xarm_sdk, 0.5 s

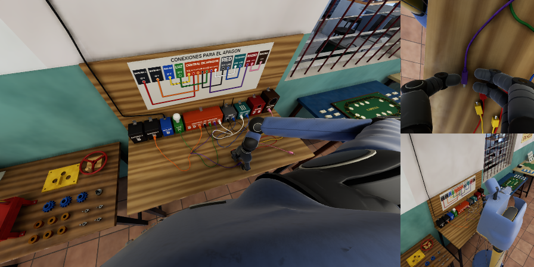R 382 -409 15, -1 0 -100, 99 13 -1, 24, tips 0 -24 159, 15 23 160, -15 23 160. Base. Head -20 54. Camera 122 -35 879, 55 -20 -81, -34 -94 0
arm.set_servo_cartesian([382.0, -408.6, 15.1, -179.6, -0.3, 97.2])
arm.set_gripper_position(137)
arm.move_thumb(0.0, -24.0, 158.8)
arm.move_index(15.2, 23.1, 159.8)
arm.move_middle(-15.2, 22.8, 160.0)
base.move(0.0, 0.0, 0.0)
head.move(-20.0, 54.1)

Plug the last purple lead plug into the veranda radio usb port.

arm.set_servo_cartesian([388.0, -407.6, 12.3, -179.9, -0.2, 97.3])
arm.set_gripper_position(136)
arm.move_thumb(0.0, -24.6, 158.7)
arm.move_index(15.2, 22.6, 159.8)
arm.move_middle(-15.2, 23.1, 160.1)
